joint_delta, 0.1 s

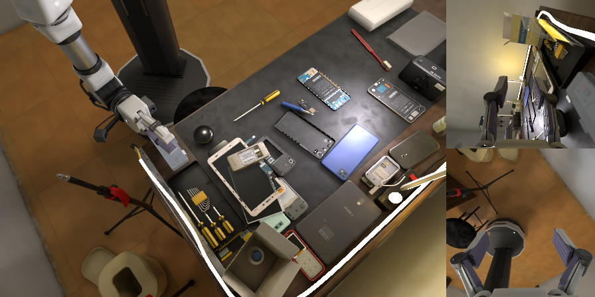R joints 122 0 68 0 -54 0, 679 -249 249, 0 0 -100, 0 -100 0, 96. L joints 93 -13 91 -111 -85 -86, 604 340 113, 55 83 -7, 4 -11 -99, 42. Torso joints 691. Camera 814 520 618, -38 -10 -92, -13 99 -5

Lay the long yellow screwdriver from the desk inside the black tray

L534517527597540613500
